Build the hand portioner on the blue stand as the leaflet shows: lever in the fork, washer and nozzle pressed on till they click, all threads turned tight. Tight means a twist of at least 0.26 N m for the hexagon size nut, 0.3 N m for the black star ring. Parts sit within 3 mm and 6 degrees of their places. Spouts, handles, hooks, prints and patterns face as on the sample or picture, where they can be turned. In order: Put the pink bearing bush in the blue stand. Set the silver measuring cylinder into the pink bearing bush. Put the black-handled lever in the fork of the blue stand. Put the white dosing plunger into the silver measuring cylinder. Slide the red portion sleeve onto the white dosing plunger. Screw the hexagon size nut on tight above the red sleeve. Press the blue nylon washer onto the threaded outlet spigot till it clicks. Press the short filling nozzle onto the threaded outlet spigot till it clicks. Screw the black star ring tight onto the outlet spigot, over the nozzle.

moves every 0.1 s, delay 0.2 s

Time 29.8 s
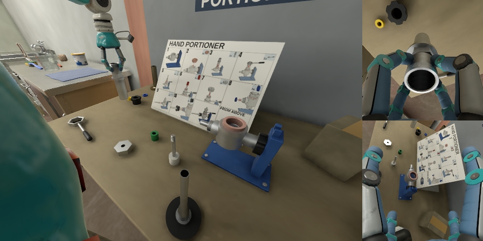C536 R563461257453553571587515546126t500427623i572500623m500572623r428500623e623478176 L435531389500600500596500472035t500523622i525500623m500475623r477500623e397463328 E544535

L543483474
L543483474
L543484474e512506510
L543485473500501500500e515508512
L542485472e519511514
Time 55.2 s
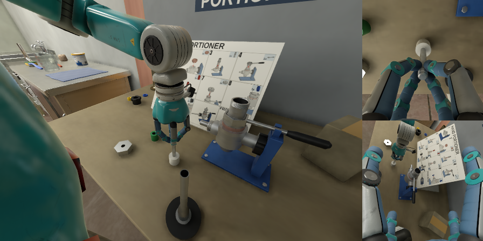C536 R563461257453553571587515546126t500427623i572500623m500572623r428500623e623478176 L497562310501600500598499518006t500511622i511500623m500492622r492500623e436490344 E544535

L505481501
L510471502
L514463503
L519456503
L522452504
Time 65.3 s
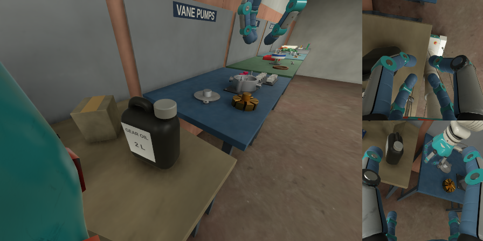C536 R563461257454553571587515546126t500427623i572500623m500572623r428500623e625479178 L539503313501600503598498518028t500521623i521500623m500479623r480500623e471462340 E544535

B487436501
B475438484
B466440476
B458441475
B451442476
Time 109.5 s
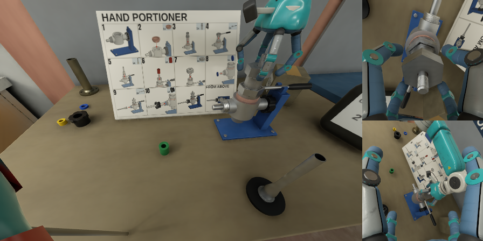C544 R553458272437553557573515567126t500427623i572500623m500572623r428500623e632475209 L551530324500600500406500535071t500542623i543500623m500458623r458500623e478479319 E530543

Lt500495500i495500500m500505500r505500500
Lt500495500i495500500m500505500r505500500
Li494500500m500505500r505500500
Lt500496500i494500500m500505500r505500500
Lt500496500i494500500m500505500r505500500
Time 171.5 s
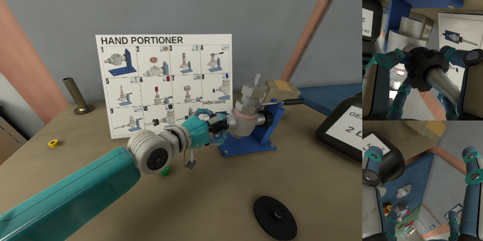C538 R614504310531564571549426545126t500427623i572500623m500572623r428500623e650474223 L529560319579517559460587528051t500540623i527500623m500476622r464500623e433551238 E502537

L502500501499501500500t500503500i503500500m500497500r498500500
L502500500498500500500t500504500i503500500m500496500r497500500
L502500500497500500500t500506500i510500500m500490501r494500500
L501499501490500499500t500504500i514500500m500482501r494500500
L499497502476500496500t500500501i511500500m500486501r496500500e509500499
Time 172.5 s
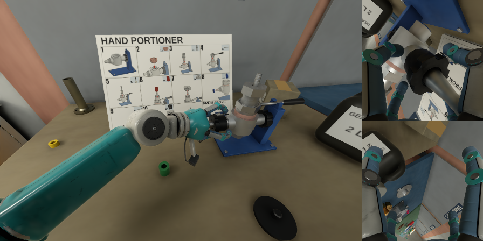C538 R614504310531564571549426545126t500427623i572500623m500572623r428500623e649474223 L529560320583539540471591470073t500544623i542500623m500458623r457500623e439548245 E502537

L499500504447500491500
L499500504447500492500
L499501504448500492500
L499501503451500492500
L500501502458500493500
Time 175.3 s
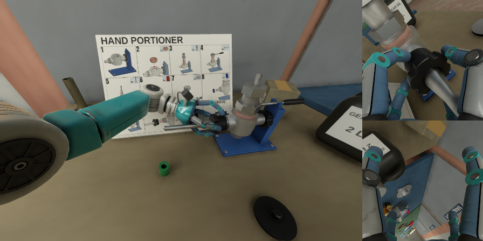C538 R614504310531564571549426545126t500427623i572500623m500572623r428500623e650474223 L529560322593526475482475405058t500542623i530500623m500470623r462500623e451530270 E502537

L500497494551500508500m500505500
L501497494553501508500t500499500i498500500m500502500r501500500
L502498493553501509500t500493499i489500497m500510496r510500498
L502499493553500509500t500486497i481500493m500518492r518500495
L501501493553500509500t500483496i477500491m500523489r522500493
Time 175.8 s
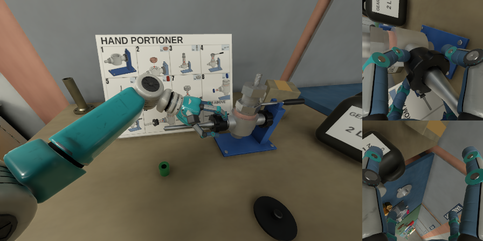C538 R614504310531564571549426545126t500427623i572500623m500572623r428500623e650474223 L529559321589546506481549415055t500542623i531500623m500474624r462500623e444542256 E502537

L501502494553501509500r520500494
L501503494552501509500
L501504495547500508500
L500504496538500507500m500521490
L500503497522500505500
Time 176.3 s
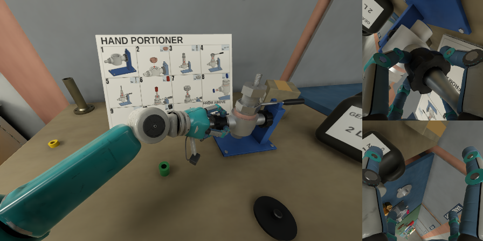C538 R614504310531564571549426545126t500427623i572500623m500572623r428500623e650474223 L530559320582530549468595495051t500539623i529500622m500475623r466500622e435549242 E502537

hold
hold
Lt500489498i484500495m500516494r515500496
Lt500496499i494500498m500506498r505500499
Lt500501500i501500500m500499500r499500500
Lt500502500i502500500m500498500r498500500
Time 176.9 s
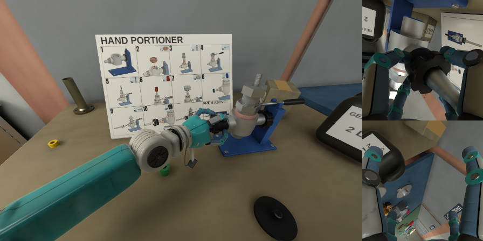C538 R614504310531564571549426545126t500427623i572500623m500572623r428500623e650474222 L530560319580515557462588529051t500540623i529500623m500475623r465500623e432550240 E502537

L500501499497499500500t500503500i503500500m500497500r497500500
L500501500493499499500t500504500i504500500m500496500r497500500
L499499501482500497500t500505500i512500500m500484500r494500500
L499498503468500495500t500502500m500484500r494500500
L499497504457500493500t500498500m500488500r494500500
L499496504450500492500r498500500e517493517
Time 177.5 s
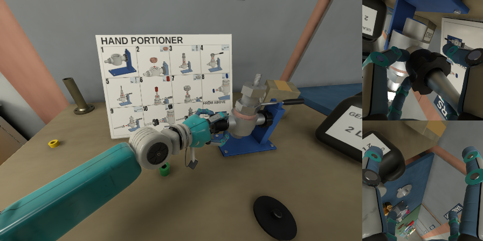C538 R614504310531564571549426545126t500427623i572500623m500572623r428500623e649474223 L530560319581521555464592517062t500545623i534500623m500469623r460500623e433550240 E502537

L500496504448500492500r501500500e518489523
L500498504448500492500e516486528
L499499505447500492500e515483531
L499500504447500492500
L499501504448500491500
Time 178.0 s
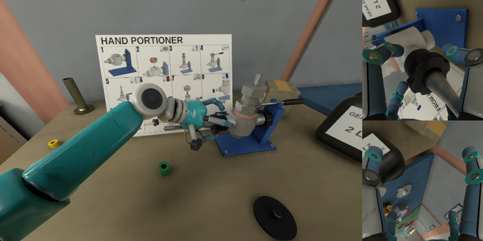C538 R614504310531564571549426545126t500427623i572500623m500572623r428500623e649474223 L530559320586546522477573435072t500543623i542500623m500458623r456500623e442545250 E502537

L499502503449500491500
L499501502455500493500
L499501501463500494500
L500501500479500497500
L500500499493500499500
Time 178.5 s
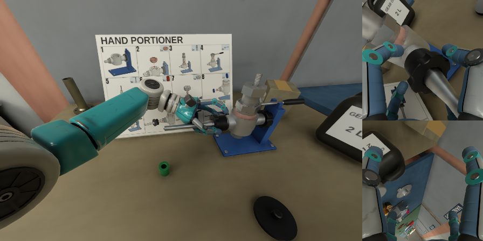C538 R614504310531564571549426545126t500427623i572500623m500572623r428500623e650474223 L529560322593532480483490402072t500543623i542500623m500458623r457500623e450534266 E502537

hold
hold
Lt500496500i496500500m500504500r504500500
L500500500t500495500i495500500m500505500r505500500
Lt500495500m500505500
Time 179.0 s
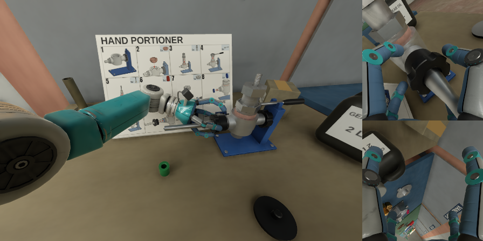C538 R614504310531564571549426545126t500427623i572500623m500572623r428500623e650474223 L529560322594524475482472406071t500543623i542500623m500458623r457500623e452530270 E502537

L500499499501500500500t500500501i496500500m500505500r505500500
Lt500501500i495500500m500505500r505500500
L500499500m500505500
Li496500501m500505500r499500501
Li496500500m500505500r499500500
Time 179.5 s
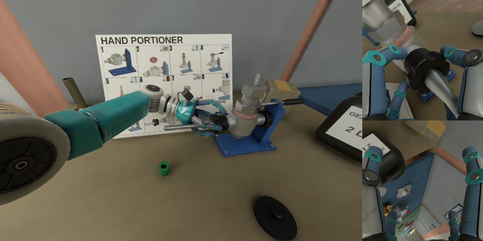C538 R614504310531564571549426545126t500427623i572500623m500572623r428500623e650474223 L529560322594524475482473406063t500541624i536500623m500464623r463500623e452530270 E502537

Li496500500m500505500
L500498499503500501500i495500500m500505500
L500497499516500503500i495500500m500505500
L500497498531500505500i495500500m500505500
L500497495543500507500i501500500m500505500
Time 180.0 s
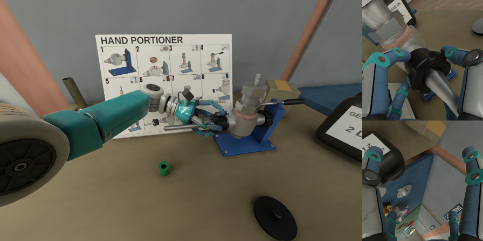C538 R614504310531564571549426545126t500427623i572500623m500572623r428500623e649474222 L529560322593529478482483403057t500542623i530500623m500472623r462500623e450532268 E502537

L500497494550500509500i501500500m500505500
L501498494553501509500t500496499i494500498m500506498r506500499
L502499493554501509500t500490498i484500495m500514494r514500497
L501500493554500509500t500484497i476500491m500522490r522500494
L501501493554500509500t500484497i477500491m500522490r521500494
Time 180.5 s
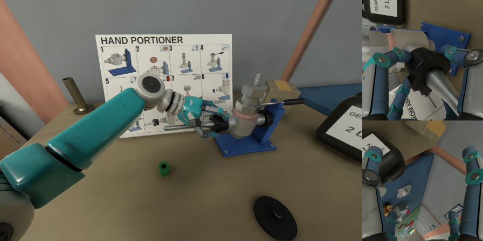C538 R614504310531564571549426545126t500427623i572500623m500572623r428500623e650474223 L530559321587547516479564426053t500541623i529500623m500474623r464500623e443544252 E502537

L500503494554501510500m500522490
L500504495553501510500
L500504496547500508500
L500504497538500507500
L500503498522500505500
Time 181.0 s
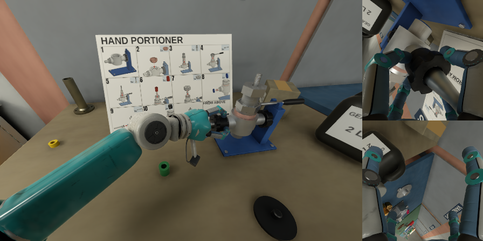C538 R614504310531564571549426545126t500427623i572500623m500572623r428500623e650474223 L530559319581527551467594503051t500539623i528500623m500475623r465500623e436550242 E502537

L499502499508500502500
L499501499
hold
Lt500489498i483500494m500516493r516500496
Lt500496499i494500498m500506498r505500499
L499501499499499501500t500501500i501500500m500499500r499500500
Lt500502500i502500500m500498500r498500500
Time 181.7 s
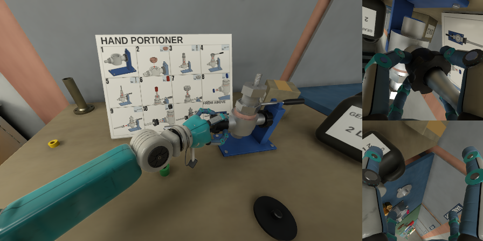C538 R614504310531564571549426545126t500427623i572500623m500572623r428500623e650474223 L530560319581515557462588530051t500540623i528500623m500475623r465500623e432550241 E502537

L500501500499500500500t500503500i503500500m500497500r497500500
L500501500497500500500t500504500i504500500m500497500r497500500
L499500500494500499500t500505500i513500500m500484499r494500500
L500498501482500497500t500502500m500481499r493500500
L500496502469500495500t500498500m500485499r493500500e513499500
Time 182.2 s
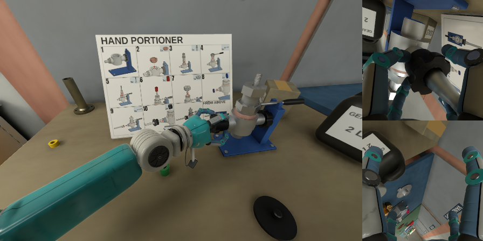C538 R614504310531564571549426545126t500427623i572500623m500572623r428500623e650474223 L530560319580517557462588527059t500543623i531500623m500471623r461500623e433550240 E502537

L500494503458499493500m500494500r498500500e518497506
L499496503451500492500m500500501r501500500e517493516
L499497504448500492500
L499498504447500492500m500502500
L500499504447500492500
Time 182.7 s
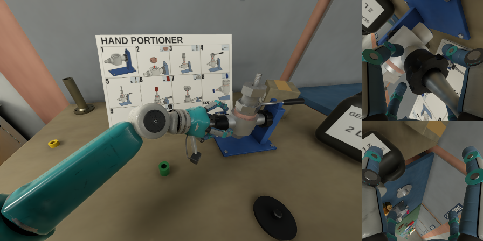C538 R614504310531564571549426545126t500427623i572500623m500572623r428500623e649474223 L530560320583539539472591469075t500543623i542500623m500455623r455500623e439548244 E502537

L499500504448500492500
L499500504448500491500
L499501504449500491500
L500502503455500493500
L500502501463500495500
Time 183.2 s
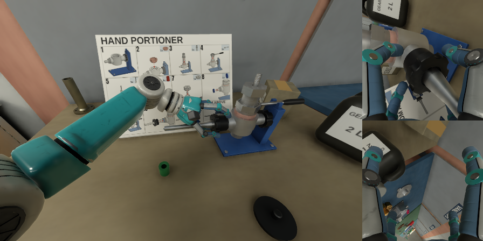C538 R614504310531564571549426545126t500427623i572500623m500572623r428500623e650474223 L530560321591539489482515403072t500543623i543500623m500457623r456500623e449536264 E502537

L500500499479500497500
L499500499493500499500
hold
hold
Lt500496500i496500500m500504500r504500500
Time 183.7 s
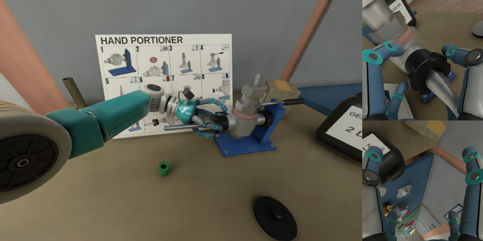C538 R614504310531564571549426545126t500427623i572500623m500572623r428500623e650474223 L530560322594524474482472406072t500543623i543500623m500457623r456500623e452529270 E502537

L500499500501500500500t500495500i495500500m500505500r505500500
Lt500495500r505500500
L500499499t500501500i495500500m500505500r505500500
Lt500501500i495500500m500505500r505500500
Li495500500m500505500r505500500
Li495500500m500505500r500500501
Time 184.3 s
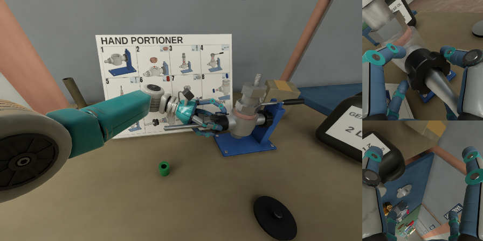C538 R614504310531564571549426545126t500427623i572500623m500572623r428500623e650474223 L530560322594524475482473406065t500540623i538500623m500462623r461500623e452529270 E502537

L500498499501500500500i495500500m500505500r499500500
Li495500500m500505500
L500499499503500501500i495500500m500505500
L500498499516500503500i495500500m500505500
L500497498530500505500i498500500m500505500
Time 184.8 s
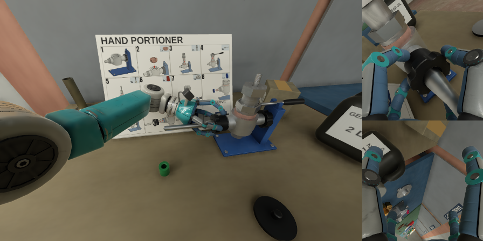C538 R614504310531564571549426545126t500427623i572500623m500572623r428500623e650474223 L530560322594525475482473405059t500541623i531500623m500469623r462500624e452530270 E502537

L500497496542500507500i501500500m500505500
L500497494550500508500m500505500
L501498494554500509500t500497500i496500499m500503499r504500500
L501499493554501509500t500491499i486500496m500512496r513500498
L501500493554501509500t500485497i478500492m500520491r521500494
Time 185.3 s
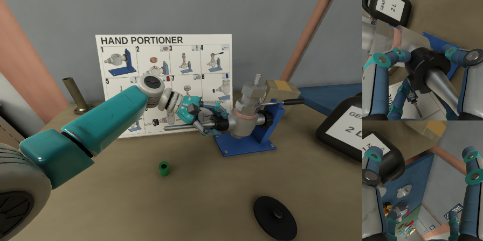C538 R614504310531564571549426545126t500427623i572500623m500572623r428500623e650474223 L530559321589545501482540410055t500542623i531500623m500474624r462500623e445542256 E502537

L501501494554500509500t500484496i477500491m500523489r521500493
L501502494554500509500
L501503494553500509500
L501504495548500509500m500521490
L500504496539500508500
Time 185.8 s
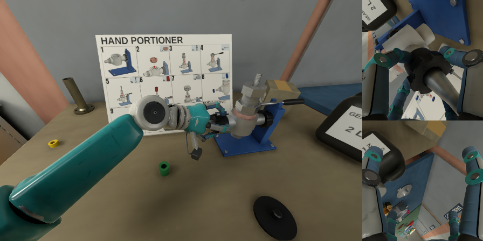C538 R614504310531564571549426545126t500427623i572500623m500572623r428500623e650474223 L530559320583537542471593476051t500539623i529500623m500475623r466500623e438549243 E502537

L500503497522500505500
L500502498507500502500
hold
hold
L499501499t500489497i483500494m500516493r515500495
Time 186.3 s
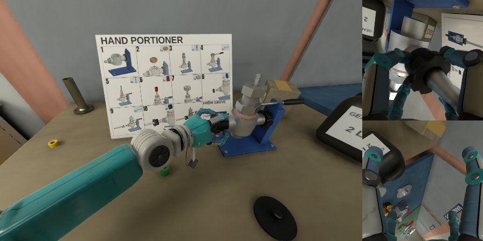C538 R614504310531564571549426545126t500427623i572500623m500572623r428500623e650474223 L530560319580516557462588529051t500539623i528500623m500475623r465500623e433550240 E502537

Lt500496499i494500498m500506498r505500499
Lt500501500i501500500m500499500r499500500
L500501499499499500500t500502500i502500500m500498500r498500500
L500501499498499500500t500503500i503500500m500497500r497500500
L500500499494500500500t500504500i504500500m500496500r496500500
L500499501482500497500t500505500i513500500m500484500r494500500
L499497503468500495500t500502500i511500500m500484500r494500500e512499501
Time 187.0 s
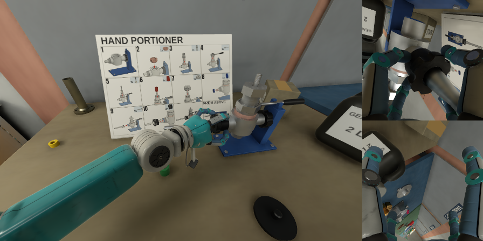C538 R614504310531564571549426545126t500427623i572500623m500572623r428500623e650474223 L530560319580516558462588528056t500542623i530500623m500472623r462500623e433550240 E502537

L499496503457500493500t500499500i509500500m500488500
L500496503451500492500m500495500r499500500
L500497504448500492500t500498500
L499498504447500492500
L499498504448500492500
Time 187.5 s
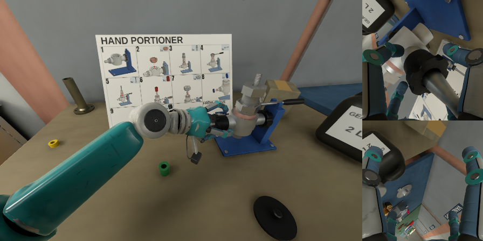C538 R614504310531564571549426545126t500427623i572500623m500572623r428500623e649474223 L530560320584542535473587459073t500544623i542500623m500457623r456500623e441547247 E502537

L499499504448500492500
L499501504448500492500
L499502504449500491500
L499502503455500492500
L500501501463500494500
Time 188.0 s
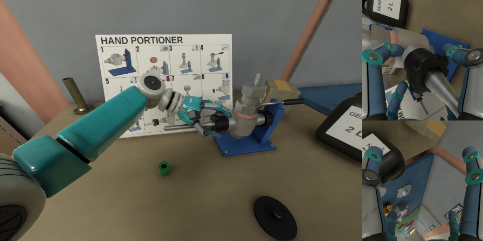C538 R614504310531564571549426545126t500427623i572500623m500572623r428500623e650474223 L530560321591540489482515403073t500543623i543500623m500457623r457500623e449536264 E502537

L500500499479500497500
L500500499494500500500
hold
hold
Lt500496500i496500500m500504500r504500500
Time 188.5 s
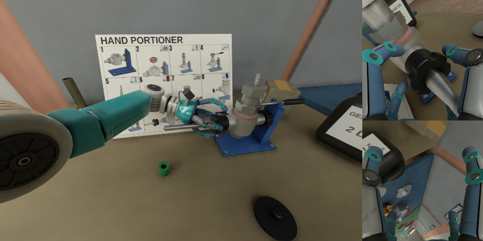C538 R614504310531564571549426545126t500427623i572500623m500572623r428500623e650474223 L530560322594524474481472406073t500543623i543500623m500457623r457500623e453529270 E502537

Lt500495500i495500500m500505500r505500500
Lt500495500m500505500r505500500
Lt500499500i495500500m500505500r505500500
Lt500501500i495500500m500505500r505500500
Li495500500m500505500r505500500
Li495500500m500506500r499500500
